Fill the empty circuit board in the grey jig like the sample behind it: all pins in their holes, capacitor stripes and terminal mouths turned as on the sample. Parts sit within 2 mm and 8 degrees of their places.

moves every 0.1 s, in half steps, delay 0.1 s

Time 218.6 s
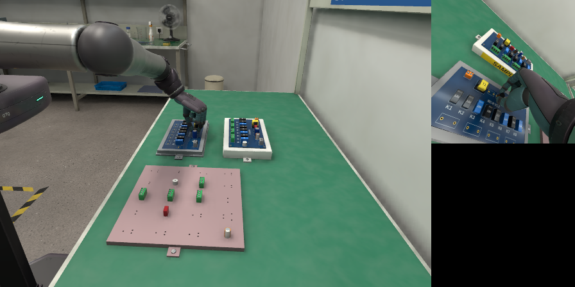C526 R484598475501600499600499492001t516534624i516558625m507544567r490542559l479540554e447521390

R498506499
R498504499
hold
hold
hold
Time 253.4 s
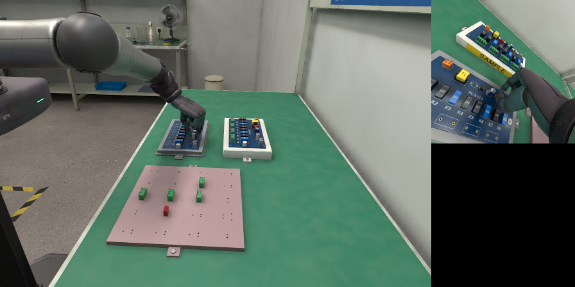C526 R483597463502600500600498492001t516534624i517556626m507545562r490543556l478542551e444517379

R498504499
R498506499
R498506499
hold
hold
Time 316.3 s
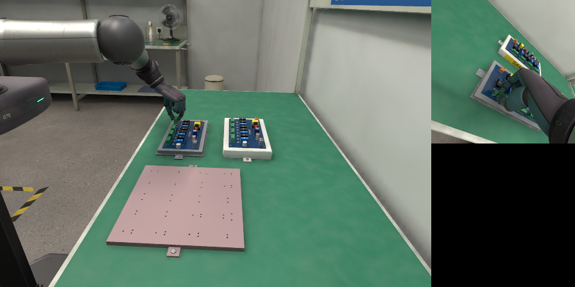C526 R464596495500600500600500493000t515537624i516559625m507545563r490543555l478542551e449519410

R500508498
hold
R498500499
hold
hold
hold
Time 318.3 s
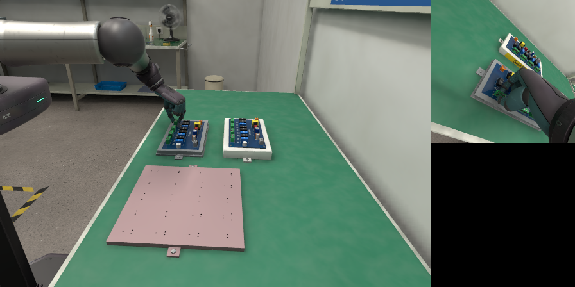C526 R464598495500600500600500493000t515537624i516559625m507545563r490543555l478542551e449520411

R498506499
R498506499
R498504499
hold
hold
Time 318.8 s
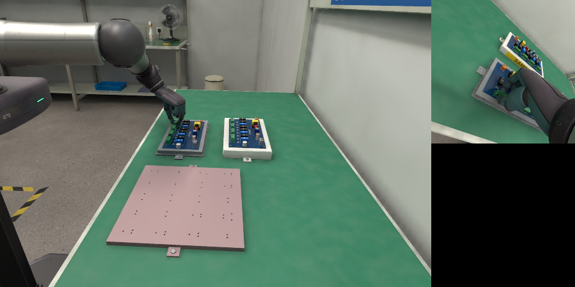C526 R464599495500600500600500493000t515537624i516559625m507545563r490543555l478542551e449521411

hold
R498502499t501512496i502487496r499500501
R498506499t501519493i503481493m500500501
R498510499t502520492i504480492
R498512499t502521492
Ri502480491m500500499
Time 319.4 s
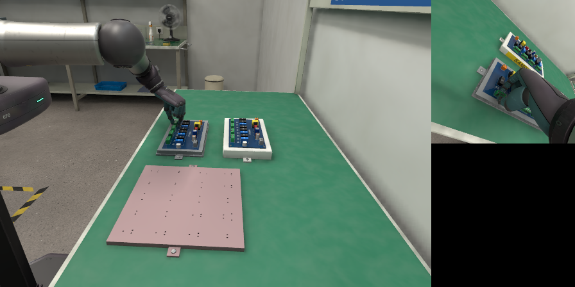C526 R464599495500600500600500493000t515537624i518558625m507545563r489543556l478542551e449521411

Rr500500499
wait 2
Rt505520492
hold
Rt504516495i501485494
R499504496t501505498i500495498
R499498496t500499500i501501500
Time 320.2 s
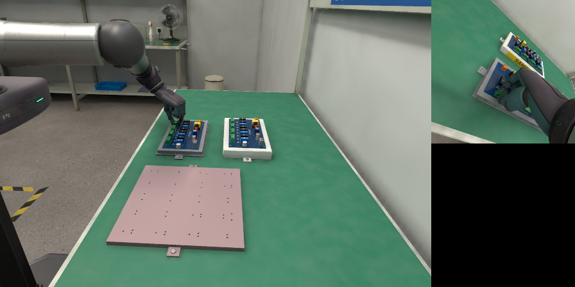C526 R464600495500600500600500493000t514537624i517558625m507545562r490543556l478542551e449521411

Rt500497500i501503500
R497494495t500495500i500505500
R497484497t500493500i498507500m500499505r500498504l501498504
R497472497t501494501i498508501m500499506r500499503l500499503
R499452494i498505501m499500507r500498507l501498506e500476490
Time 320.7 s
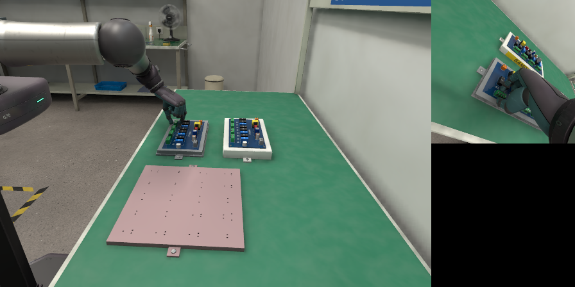C526 R464599495500600500600500493009t514530624i516565625m507544565r490542558l478541553e449520411

R498434484i499500500m499500506r500499504l500499503e500468473
R501420461m500500505r500500504l500500503e498458451
R501414436500498500500m500499503r500500502l500500502e495448427
R501418409m500500502r500500502e490448406
R500428391i500499500e482450385
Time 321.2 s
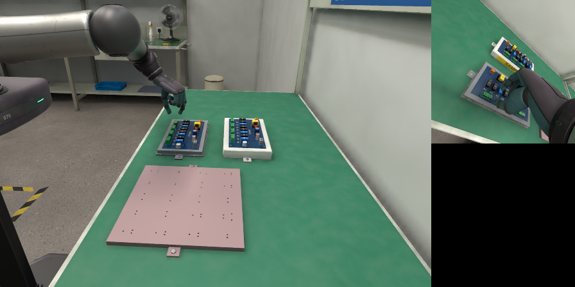C526 R464585489500600500600500493012t515528625i515567625m506543573r490541564l478540558e448514404

R501440376r500500501l501500501e473454373
R500450370500498500500m500500501r500499501e464460367
R500460372l501500501e456466371
R500470381e452472378
R499476395r500500501e451480392
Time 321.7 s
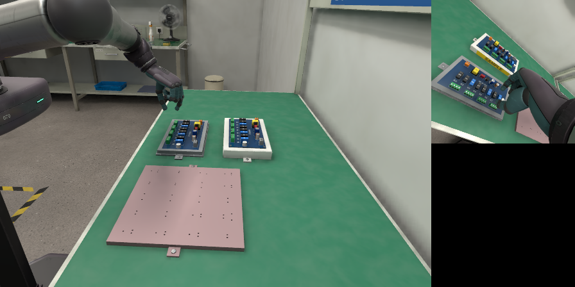C526 R465574463500600500600500494012t515528625i515566625m506543574r490540566l479539559e441503375

R499482412e456488410
R498488433e463490433
R498492451e472494451
R498494467
R499496480
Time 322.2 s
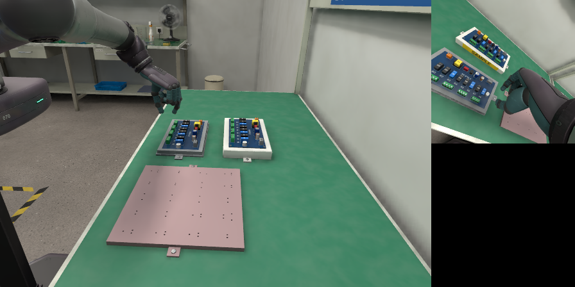C526 R465572450500600500600500494012t515528625i515566625m506543574r490540566l479539560e435502363

hold
hold
hold
hold
hold
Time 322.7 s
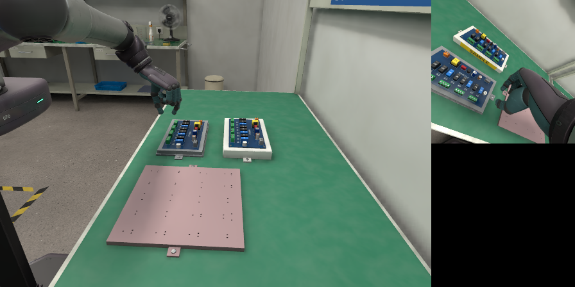C526 R465571448500600500600500494012t515528625i515566625m506543574r490540566l479539560e433501360

hold
hold
R498500500
hold
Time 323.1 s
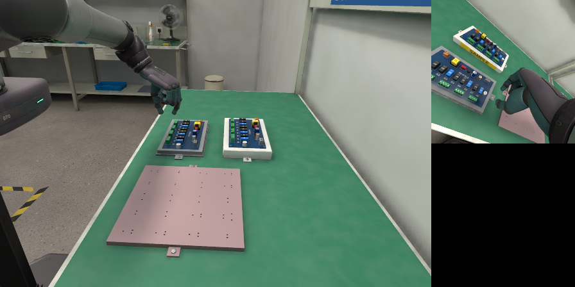C526 R465571448500600500600500494012t515528625i515566625m506543574r490540566l479539560e433501360

hold
hold
hold
hold
hold
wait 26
done
